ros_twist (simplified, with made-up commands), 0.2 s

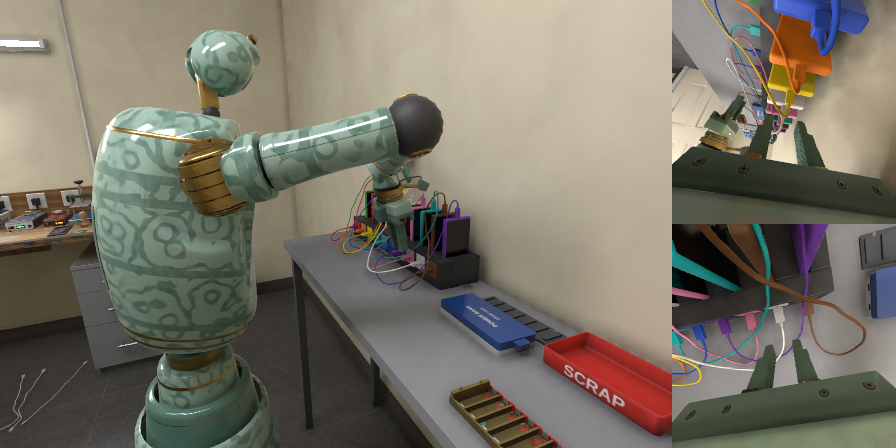R 510 -83 103, 21 0 -98, 1 -100 0, 25. L 638 126 230, 1 -67 -74, 100 1 1, 30. Base. Camera 62 -863 406, 33 91 -26, 94 -35 -4

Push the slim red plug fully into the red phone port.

right_twist: {linear: {x: -0.188, y: -0.052, z: 0.107}, angular: {x: 0.01, y: -0.02, z: 0.00}}
right_gripper: {position: 0.050}
left_twist: {linear: {x: -0.011, y: 0.137, z: 0.081}, angular: {x: 0.65, y: 0.01, z: 0.00}}
left_gripper: {position: 0.030}
cmd_vel: {linear: {x: 0.000, y: 0.000}, angular: {z: 0.00}}
